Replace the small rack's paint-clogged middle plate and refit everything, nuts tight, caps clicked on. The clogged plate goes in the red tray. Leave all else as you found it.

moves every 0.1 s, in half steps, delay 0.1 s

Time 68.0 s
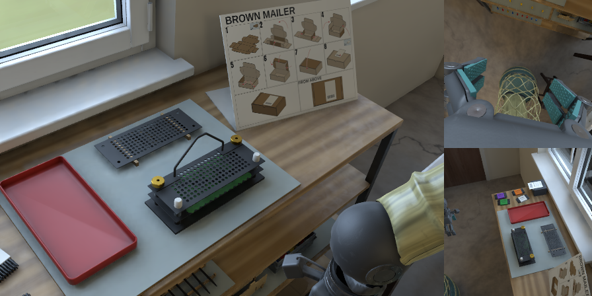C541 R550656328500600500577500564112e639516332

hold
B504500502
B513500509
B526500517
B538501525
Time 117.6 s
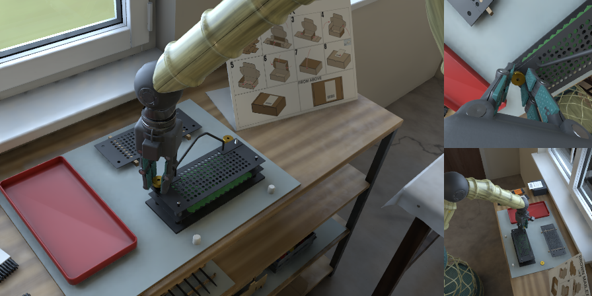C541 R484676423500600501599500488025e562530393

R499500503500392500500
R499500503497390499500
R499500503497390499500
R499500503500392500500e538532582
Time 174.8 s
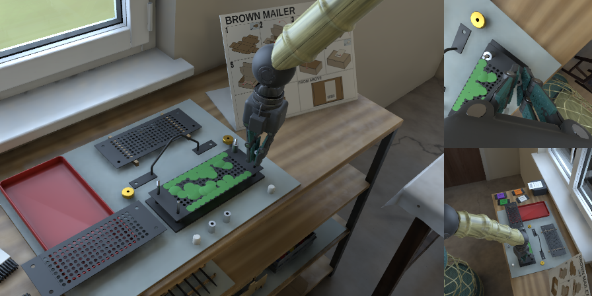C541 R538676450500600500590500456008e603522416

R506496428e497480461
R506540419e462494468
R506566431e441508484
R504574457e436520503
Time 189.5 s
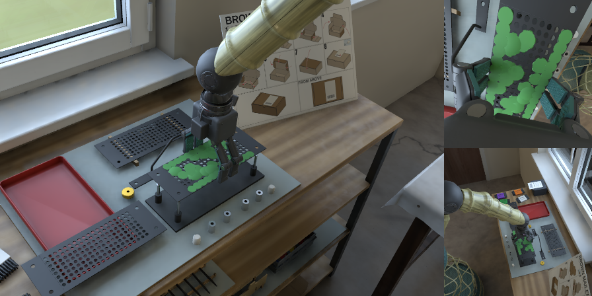C541 R510674437500600500570500429099e579524402

R435488490500468500500e482516512
R427492487500466500500e474522514
R426494486500466500500e470526516
R426496486501466502500
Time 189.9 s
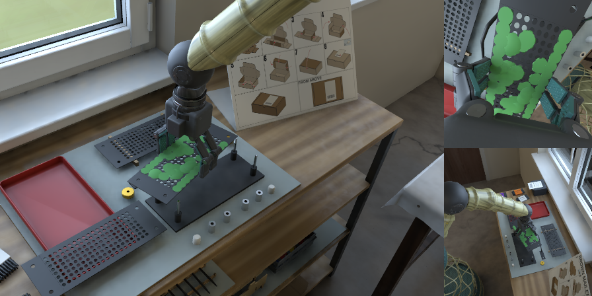C541 R496672435501600500586499448099e576527404

R426498486501466502500
R426498486500466500500
R426500486498466501500
R426502486499468503500
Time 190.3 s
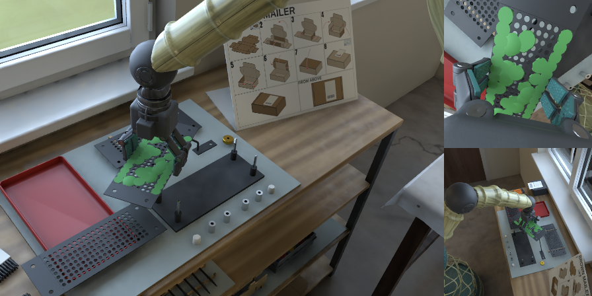C541 R479672431501600500596499473099e568533407

R427502487501468502500e464538517
R426502486501466502500e463540516
R424504487501466502500e459542513
R426504486500466500500e457544510
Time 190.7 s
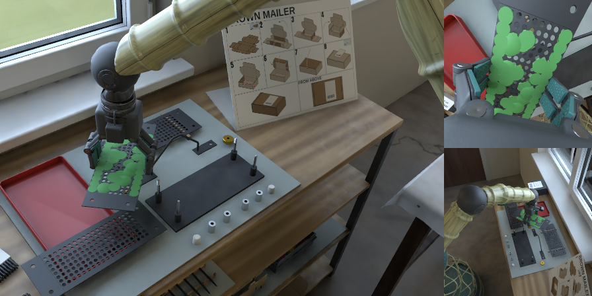C541 R463673429500600500600500498099e560542411

R427506487498466501500
R427508487499468503500
R427512487501468502500
R428514485501466502500
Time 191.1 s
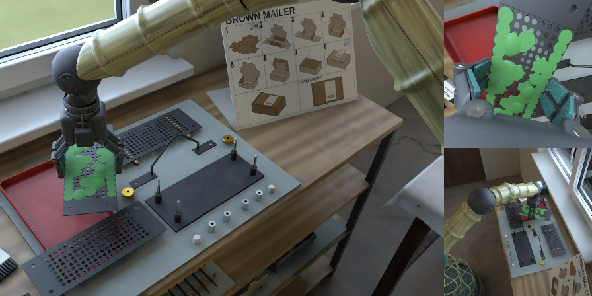C541 R446675426500600500597500524099e550552413

R431518485501466502500
R437520489501466502500
R447524490500466500500
R459526491498468501500
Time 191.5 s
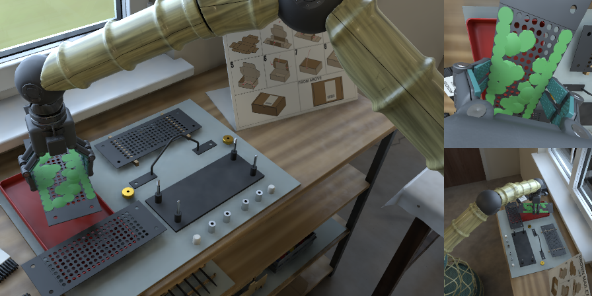C541 R432680423501600500587499549099e540565412

R475526496499468503500e484540513
R487520498501468502500e494528515
R497510499501480502500
hold
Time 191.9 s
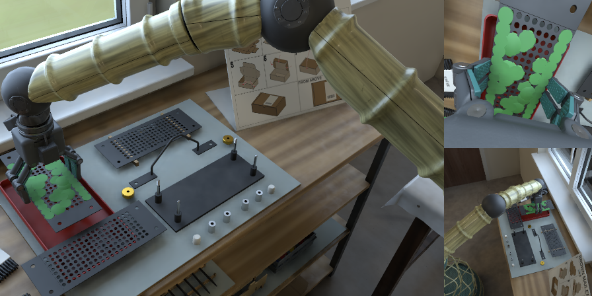C541 R427685422500600500573500568099e535574414

hold
hold
hold
hold
R500512500505502504500
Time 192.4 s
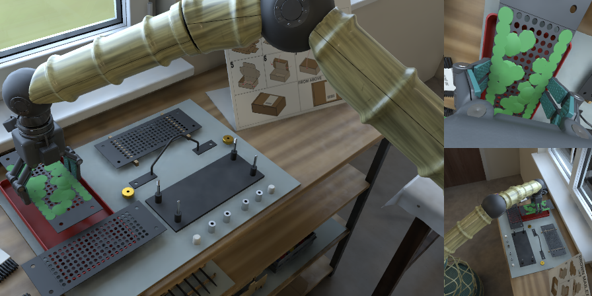C541 R427686422500600500573500569099e535574414

R500526500512502509500
R502528499512500509500
R504520495508500507500
R516510482
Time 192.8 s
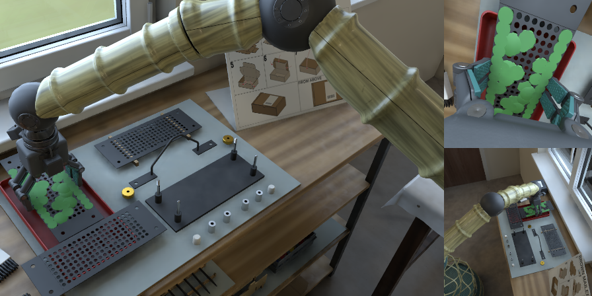C541 R427691422494600507573500568099e535573412

R530502468501500502500
R538498461
R536498462
R524504473495500496500
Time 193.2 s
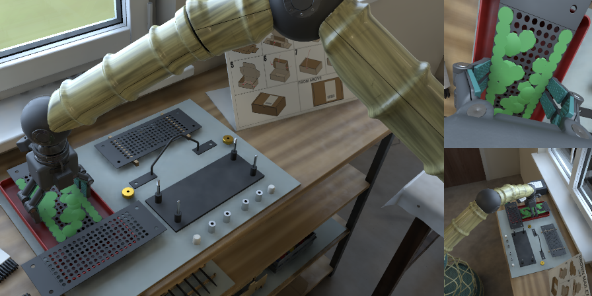C541 R433692415492599508573500568099e537567409

R514508483491500491500
R505508493490500490500e498528526
R504506498490500490500e498528526
hold
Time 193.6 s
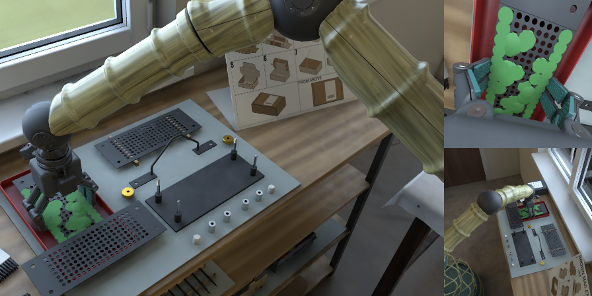C541 R436694412499600502573500568099e537568411

hold
R499498498
hold
hold
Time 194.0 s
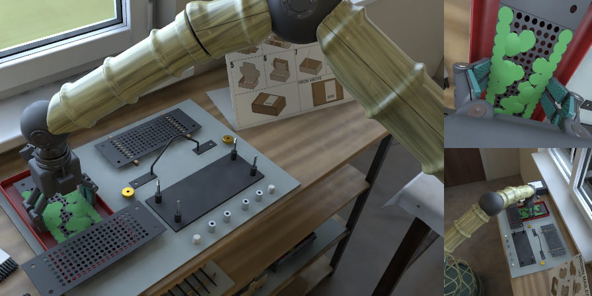C541 R436695412500600500573500568099e537570413

hold
R502498499500500500510
R502498499500500500506
R500498500
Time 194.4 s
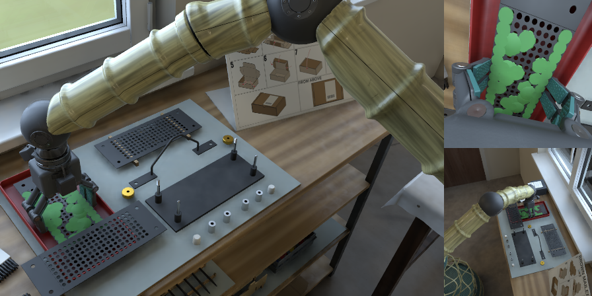C541 R436695412500600500573500568106e537570413

hold
R500494500
R500480500
R502464499
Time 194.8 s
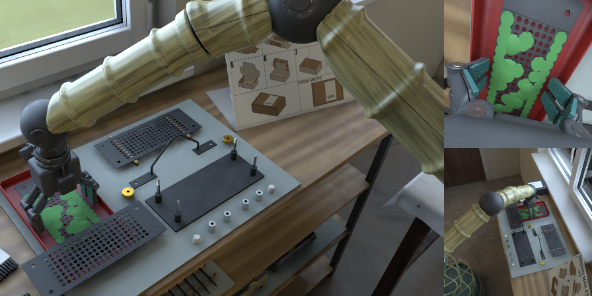C541 R436694412500600500573500568106e537569413

R501454497
R499460498
R500482500
R500496500
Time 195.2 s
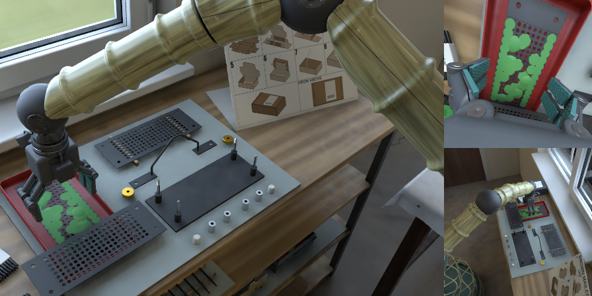C541 R436685412500600500573500568106e539565412

hold
hold
R506484511500514500507
R514472526500528500500
